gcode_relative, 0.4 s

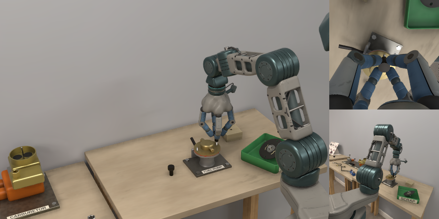R 591 -179 128, 0 0 -100, -73 69 0, 19, tips 0 -19 157, 20 0 157, 0 18 158, -18 0 158. Base. Camera -461 1125 1142, 62 -62 -48, -72 -69 -4

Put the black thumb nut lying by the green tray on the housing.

G91 G1 X-0.1 Y0.5 Z-9.3 A0.0 B0.0 C0.0 S4.1
